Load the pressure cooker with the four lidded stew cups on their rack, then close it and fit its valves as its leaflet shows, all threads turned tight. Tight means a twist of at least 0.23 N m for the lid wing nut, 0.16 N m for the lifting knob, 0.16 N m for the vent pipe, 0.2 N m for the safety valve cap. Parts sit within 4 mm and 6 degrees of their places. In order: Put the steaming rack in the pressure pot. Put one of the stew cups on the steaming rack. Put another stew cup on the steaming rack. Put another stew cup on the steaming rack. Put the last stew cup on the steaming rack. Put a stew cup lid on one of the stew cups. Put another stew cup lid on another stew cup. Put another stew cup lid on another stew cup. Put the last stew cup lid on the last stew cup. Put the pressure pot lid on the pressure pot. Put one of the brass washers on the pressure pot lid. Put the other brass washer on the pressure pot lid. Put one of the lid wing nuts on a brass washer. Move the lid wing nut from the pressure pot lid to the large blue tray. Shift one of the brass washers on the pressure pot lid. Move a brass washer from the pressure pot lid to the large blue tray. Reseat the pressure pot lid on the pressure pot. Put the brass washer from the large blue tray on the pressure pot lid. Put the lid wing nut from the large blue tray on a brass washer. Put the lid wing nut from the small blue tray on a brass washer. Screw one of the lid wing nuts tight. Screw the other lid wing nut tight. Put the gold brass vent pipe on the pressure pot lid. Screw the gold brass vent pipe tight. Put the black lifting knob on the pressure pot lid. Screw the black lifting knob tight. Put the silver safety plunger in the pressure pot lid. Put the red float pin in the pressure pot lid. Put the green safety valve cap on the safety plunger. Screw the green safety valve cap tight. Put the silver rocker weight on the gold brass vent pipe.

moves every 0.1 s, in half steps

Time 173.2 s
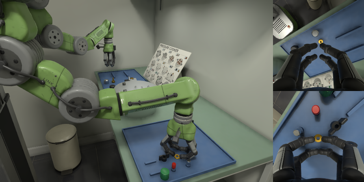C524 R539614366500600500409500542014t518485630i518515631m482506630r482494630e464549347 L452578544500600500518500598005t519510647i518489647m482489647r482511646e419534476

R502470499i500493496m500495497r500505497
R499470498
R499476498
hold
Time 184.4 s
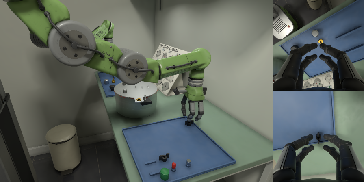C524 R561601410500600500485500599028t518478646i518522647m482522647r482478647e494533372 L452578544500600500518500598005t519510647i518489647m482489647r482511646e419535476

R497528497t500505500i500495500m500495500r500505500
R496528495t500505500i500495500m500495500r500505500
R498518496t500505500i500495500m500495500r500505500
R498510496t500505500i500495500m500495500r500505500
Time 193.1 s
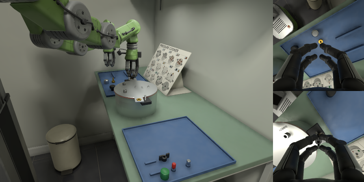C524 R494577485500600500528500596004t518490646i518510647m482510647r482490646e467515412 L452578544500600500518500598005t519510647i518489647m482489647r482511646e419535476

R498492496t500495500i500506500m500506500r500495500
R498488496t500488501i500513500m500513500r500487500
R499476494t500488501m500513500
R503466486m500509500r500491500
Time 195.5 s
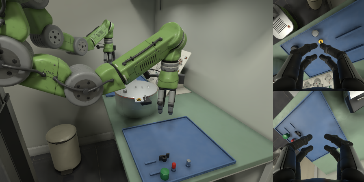C524 R529578387500600500528500596031t518476646i518524646m482524646r482476646e464541354 L452578544500600500518500598005t519510647i518489647m482489647r482511646e419535477

hold
Re492456497
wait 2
R499500498
R500500500
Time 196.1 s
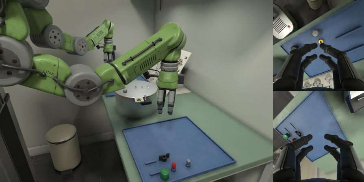C524 R529578387500600500528500596031t518476646i518524646m482524646r482476646e464541354 L452578544500600500518500598005t519510647i518489647m482489647r482511646e419535476

hold
hold
hold
R498494496 L498492496
R498482496e503482501 L498480496e501482502
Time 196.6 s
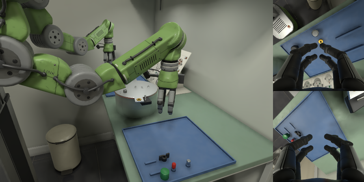C524 R529577388500600500528500596031t518476646i518524646m482524646r482476646e464541354 L452577544500600500518500598005t519510647i518489647m482489647r482511646e419534476

R499466498e503466501 L499464498e501466502
R499454498e503456501 L499454498e501456502
R498458496e503458501 L498456496e503458501
R498470496e503470501 L498468496e500468500
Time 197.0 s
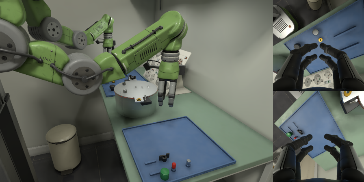C524 R529569387500600500528500596031t518476646i518524646m482524646r482476646e464533354 L452569544500600500518500598005t519510647i518489647m482489647r482511646e419527477

hold
R499496498
hold
hold
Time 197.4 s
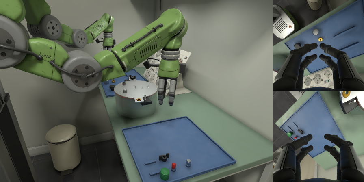C524 R529568388500600500528500596031t518476646i518524646m482524646r482476646e464531354 L452568544500600500519500598005t519510647i518489647m482489647r482511646e419525476

hold
R496500485500492500500
R496508469500482500500e486496488
R492534447500468500500e471498473 Le500498500
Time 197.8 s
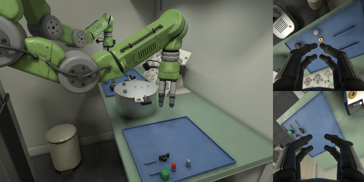C524 R528569385500600500522500598031t518476646i518524646m482524646r482476646e463531353 L452568544500600500519500598005t519510647i518489647m482489647r482511646e419525476

R490564426500454500500e460514467
R486588412500444500500e454528463
R487596410500440500500
R489592418500444500500
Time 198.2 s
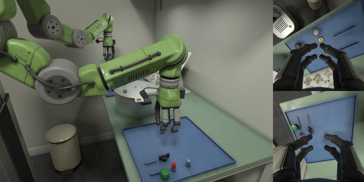C524 R526587367499600500480500598031t518476646i518524646m482524646r482476646e454535346 L452568544500600500518500598005t519510647i518489647m482489647r482511646e419525477

R490584430502452499500
R493564453499468498500
R495542474499486498500
R498520490499496498500
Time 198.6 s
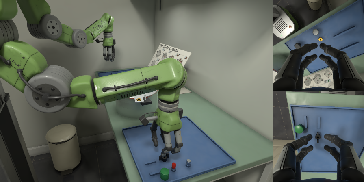C524 R524599359499600500462499593031t518476646i518524646m482524646r482476646e449539344 L452568544500600500518500598005t519510647i518489647m482489647r482511646e419525477

R498508494
R498502496
hold
hold
hold
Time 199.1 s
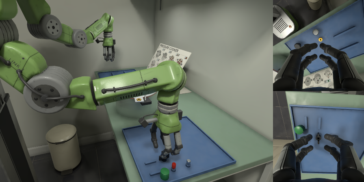C524 R524600359500600500462500592031t518476646i518524646m482524646r482476646e449540343 L452568544500600500518500598005t519510647i518489647m482489647r482511646e419525477

R500506500t500505500i500495500m500496500r500504500
R502514499
R501524497t500505500i500495500m500496500
R499530498t500505500i500495500m500496500r500504500
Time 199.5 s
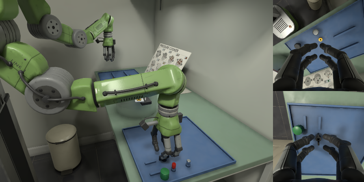C524 R525604359500600500462500592021t518482646i518519646m482520646r482480646e449540343 L452568544500600500518500598005t519510647i518489647m482489647r482511646e419525477

R499528498t500505500i500495500m500496500
R499520498t500505500i500495500m500496500r500504500
Rt500505500i500495500m500496500r500504500
Rt500505500i500495500m500496500
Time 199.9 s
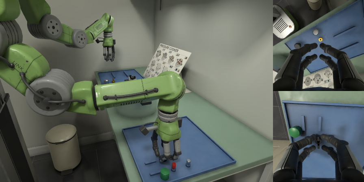C524 R525607359500600500462500592010t518488646i518514647m482516646r482484646e449541343 L452568544500600500518500598005t519510647i518489647m482489647r482511646e419525477

Rt500505500i500495500m500496500r500504500
Rt500505500i500495500m500496500r500504500
R499500498t501500500i500498500m500496500
Rt500499499i500500499m500496500r500504500
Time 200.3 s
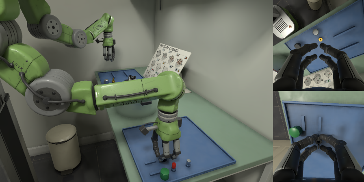C524 R525607359500600500462500592004t519491647i518511647m482512646r482488646e449541343 L452568544500600500518500598005t519510647i518489647m482489647r482511646e419525477

Ri500500499m500496500r500504500
Rm500496501
Ri500499500m500499500r500501500
Rt500512495i500482492m500483491r500516492
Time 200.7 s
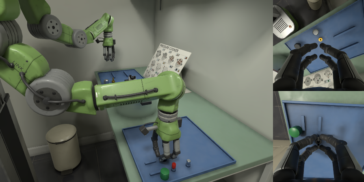C524 R525607359500600500462500592005t518490646i518510647m482509647r482490647e449541343 L452568544500600500518500598005t519510647i518489647m482489647r482511646e419525477

Rt500523488i500467480m500468479r500531480
R499494498t500529481i500460470m500460469r500541470
R499486498r500539471
R499476498m500461471r500538472
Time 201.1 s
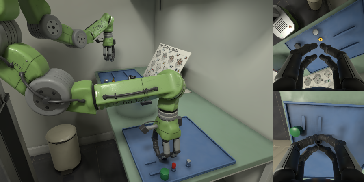C524 R525606359500600500462500592000t518493645i518508645m482507645r482492645e449541343 L452568544500600500518500598005t519510647i518489647m482489647r482511646e419525477

R499470498t500527483
R499470498
R499478498
R499486498
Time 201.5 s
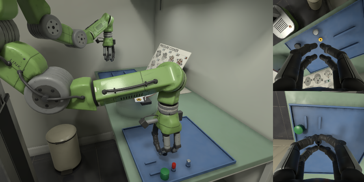C524 R525601359500600500462500592000t518493645i518508645m482507645r482492645e449540343 L452568544500600500518500598005t519510647i518489647m482489647r482511646e419525477

hold
hold
R499500498
R498498501 L500496496
R495490513 L508488488500494500500
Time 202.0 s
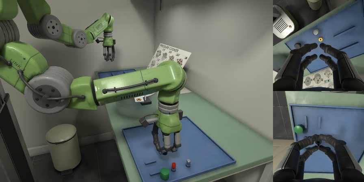C524 R525600359500600500462500592000t518493645i518508645m482507645r482492645e449540343 L452568543500600500518500598005t519510647i518489647m482489647r482511646e419525476

R491480530 L520482476502484499500
R486464554 L539482455502466499500
R480452576500498500500 L559486434500448500500
R475444595e508494508 L577492415498434501500e525498457
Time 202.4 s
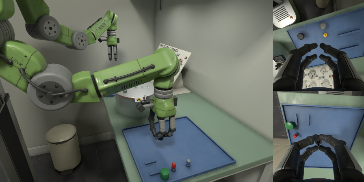C524 R522594369500600500461500592000t518493645i518508645m482507645r482492645e449538345 L460565535501600501496499600005t519510647i518489647m482489647r482511646e421526472

R472440608 L586498407498426501500
R473438616501498502500 L589502403498424501500
R472442618 L589506403500424500500
R470446619501498502500 L589510403499424498500
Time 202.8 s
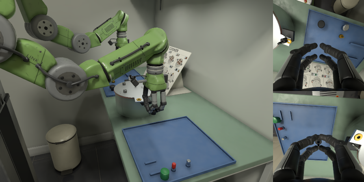C524 R517581396500600499460501592000t518493645i518508645m482507645r482492645e454535351 L480565513500600501441499581005t519510647i518489647m482489647r482511646e427528463

R469448620503498501500 L587514404499424498500
R471456610 L579516414497430499500
R475466593503498501500 L564516427497442499500
R483482566 L545512448499458498500
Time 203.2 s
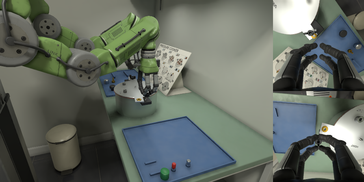C524 R512573417500600499459501591000t518493645i518508645m482507645r482492645e460531362 L495569497500600500411499546005t519510647i518489647m482489647r482511646e434533456

R489496540 L527508467499474498500
R494502518 L512504482499488498500
R496502506 L505500491
Rt500527482i500460470m500462472r500538474 L500498496500498500500
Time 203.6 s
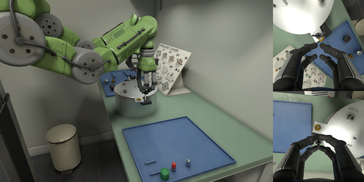C524 R511573421500600500459500591000t518493645i518508645m482507645r482492645e461531366 L498570494500600500408500539005t519510647i518489647m482489647r482511646e436534455

hold
hold
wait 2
R493498494
R486500493
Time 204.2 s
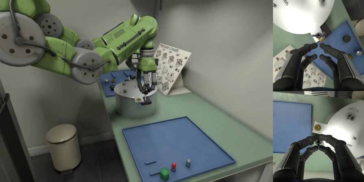C524 R511573421500600500459500591000t518493645i518508645m482507645r482492645e461531365 L498570494500600500408500538005t519510647i518489647m482489647r482511646e436534455

R478500490
R474500485
R471500482
R471500484
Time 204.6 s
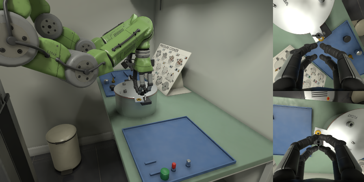C524 R506574419500600500459500591000t518493645i518508645m482507645r482492645e458532362 L498570494500600500408500538005t519510647i518489647m482489647r482511646e436534455

R477502486
R483502490
R491504495
R497504497
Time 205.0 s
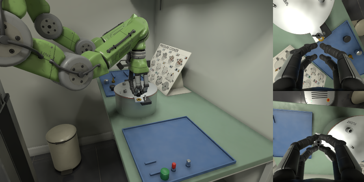C524 R502574417500600500459500591000t518493645i518508645m482507645r482492645e455533360 L498570494500600500408500538005t519510647i518489647m482489647r482511646e436534455

R499508498
R499510498
R499512498
R499510498
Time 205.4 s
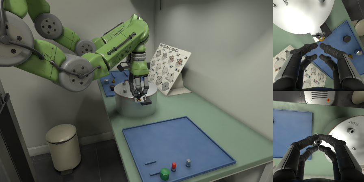C524 R502576417500600500459500591000t518493645i518508645m482507645r482492645e455534360 L498570494500600500408500538005t519510647i518489647m482489647r482511646e436534455

R497506499
hold
hold
hold
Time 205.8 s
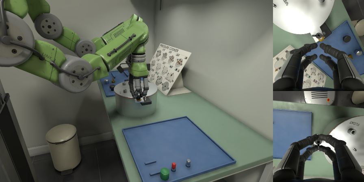C524 R502578417500600500459500591000t518493645i518508645m482507645r482492645e455535359 L498570494500600500408500538005t519510647i518489647m482489647r482511646e436534455

R499492498 L501498487500524500500t500506500i500495500m500495500r500505500
R500486496 L505500476500550500500t500509500i500492500m500492500r500508500
R501478493 L507500466500574500500m500492500
R508476483 L509498461500586500500i500495500r500505500
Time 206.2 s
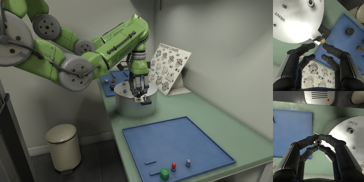C524 R503574416500600500459500591000t518493645i518508645m482507645r482492645e455534359 L499570489500600500429500570020t519519647i518483647m482482647r482517646e436534453

R528492458499502498500i500460469m500462473r500537474 L510500457500594500500
R549516431499504498500 L511500459500594500500
R563544412500506500500 L510502463502590499500
R568562406500506500500 L508502468506584499500
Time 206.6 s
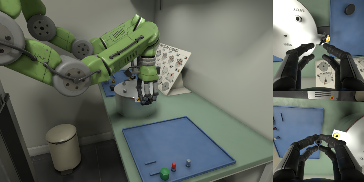C524 R513580402500600500462500592000t518493645i518508645m482507645r482492645e455535355 L501571481500600501486499599022t519519647i518481647m482481647r482519646e435533449

R564570410499506498500 L504504479513574499500
R556568422 L499504492519564498500
R539560444499504498500 L497504497519552498500
R524554464 L497502497516542497500
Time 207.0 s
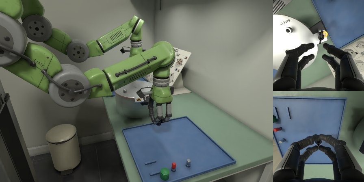C524 R523592389500600500464500593000t518493645i518508645m482507645r482492645e456540351 L502572480503599511525488596022t519519647i518481647m482481647r482519646e432535445

R510552483 L497500499510526498500
R504554494 L497500499506512498500
R500550500 L497500499
R498544501 L497500499500500500500
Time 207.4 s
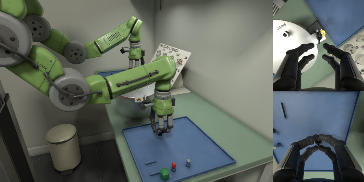C524 R524604386500600500465500594000t518493645i518508645m482507645r482492645e456542350 L502572480507599516537483592022t519519647i518481647m482481647r482519646e429536443

R497532499
R497520499
hold
hold
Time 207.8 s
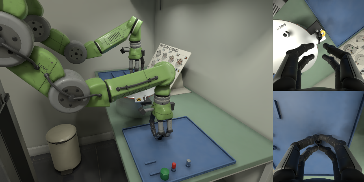C524 R524608386500600500465500594000t518493645i518508645m482507645r482492645e456544350 L501572480506599515536483592022t519519647i518481647m482481647r482519646e430536443

hold
hold
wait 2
Re503502501 L498500501e497482499
hold
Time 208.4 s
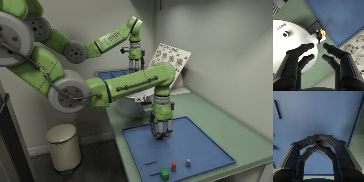C524 R524608386500600500465500594000t518493645i518508645m482507645r482492645e456544350 L502572480506599515536483592022t519519647i518481647m482481647r482519646e429535443

hold
hold
hold
Rt500522487i500467478m500470482r500529483 L498506501502502499500
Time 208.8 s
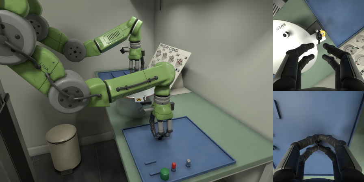C524 R524608386500600500465500594000t518493645i518508645m482507645r482492645e456544350 L501572480506599515536483592022t519519647i518481647m482481647r482519646e429534443

Rt500508496i500487494m500489495r500511495 L498516501
Rt500499500i500500501m500501500r500500501 L499522503
R499498498t500499500i500501500r500499500 L499522503
Rt500499500i500502500m500501500r500499500 L499520503
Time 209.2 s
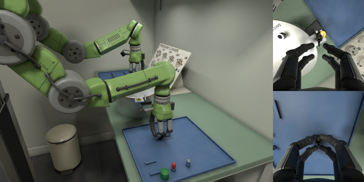C524 R524608386500600500465500594004t518490646i518510646m482510646r482490646e456544350 L502577481506599516537483591022t519519647i518481647m482481647r482519646e428535443

R498498501t500499499i500502499m500501499r500498499 L499518503
R498496501t500497499i500503499m500503499r500497499 L499510503
R497492499r500497499 L498506501
R499486498m500502500r500498500 L497502499
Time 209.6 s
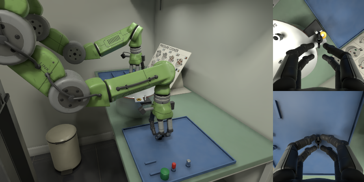C524 R524607386500600500465500594009t518488645i518513645m482512645r482487645e456544350 L502579481506599516537483591022t519519647i518481647m482481647r482519646e428536443

R499480498t500499501i500502501m500503501
R500480500t500498501i500502501r500498501
R497484499t500498501i500502501m500503501r500498501
R498490501t500498501r500498501
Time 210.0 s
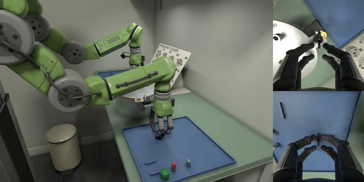C524 R524604386500600500465500594013t518486646i518515646m482515646r482486646e456543350 L502579481507599516537483591022t519519647i518481647m482481647r482519646e428536443

hold
Rt500499501
R499498498i500501500
Lt500497500i500503500m500503500r500498500
Lt500494500i500505500m500505500r500495500
Lm500505500
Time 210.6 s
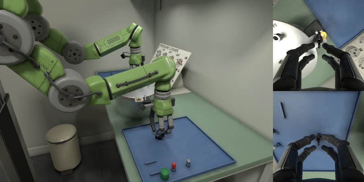C524 R524603386500600500465500594015t518484647i518516646m482516646r482485646e456543350 L502579481507598516537483591017t519516647i518483647m482483647r482517646e428536443

Lt500494500i500505500m500505500r500495500
Lt500494500i500505500m500505500r500495500
Lt500494500i500505500m500505500r500495500
Lt500494500i500505500m500505500r500495500
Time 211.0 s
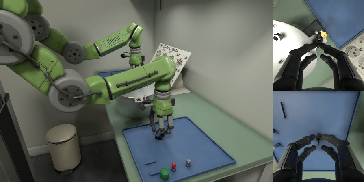C524 R524603386500600500465500594016t518484647i518516646m482516646r482485646e456543350 L502579481507598516537483591004t519509647i518488647m482489647r482511647e428536443

Lt500499500i500501500m500505500r500495500
Lt500500499m500506500r500495500
Lt500497499i500503499m500501500r500499500
Lt500484493i500519491m500517491r500484491
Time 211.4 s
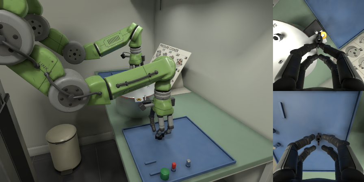C524 R524603386500600500465500594016t518484647i518516646m482516646r482485646e456543350 L502579481507598516537483591004t519509647i518489647m482493647r482507647e428536443

Lt500474485i500534479m500531478r500469479
Lt500468478i500544467m500539468r500461469
Lt500470479i500543468m500538470
Lr500462471
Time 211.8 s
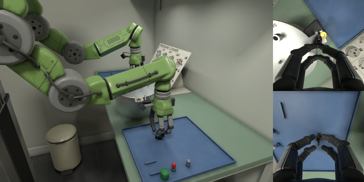C524 R524603386500600500465500594016t518484647i518516646m482516646r482485646e456543350 L502579481507598516537483591000t518505646i518490646m482496645r482505645e428536443

hold
hold
L497496499
L497492499
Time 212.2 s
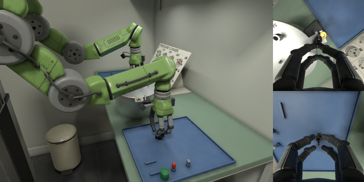C524 R524603386500600500465500594016t518484647i518516646m482516646r482485646e456543350 L502579481507598516537483591000t518505646i518490646m482496645r482505645e428536443

L499488498498500501500
L499484498496500502500
L498478501491500504500
L498474501485500506500
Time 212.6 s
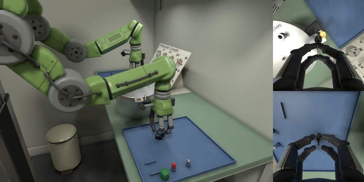C524 R524603386500600500465500594016t518484647i518516646m482516646r482485646e456543350 L502576481505599512537487592000t519505646i518490646m482496645r482505645e429535444

L499474503483500507500
L500474500483500505500
L500478500486500504500
L498482501493500503500
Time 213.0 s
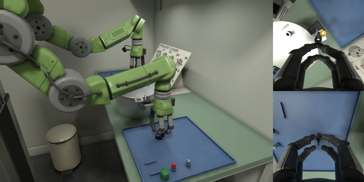C524 R524603387500600500465500594016t518484647i518516646m482516646r482485646e456543350 L502572481501600502538498593000t519505646i518490646m482496645r482505645e434530448

R497498499 L497490499496500502500
L497492499498500501500
hold
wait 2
Rt500497501i500503501m500503501r500496501
